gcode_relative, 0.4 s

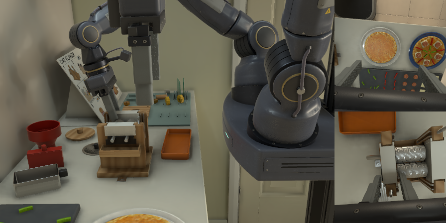R 487 16 977, -26 0 -97, 0 100 0, 35. L 338 451 1180, 0 0 -100, 0 100 0, 110. Base. Camera 288 909 1304, 5 -94 -34, -100 -4 -4

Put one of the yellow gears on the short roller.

T1 G91 G1 X2.8 Y-0.5 Z6.9 A0.0 B0.0 C0.0 S32.4
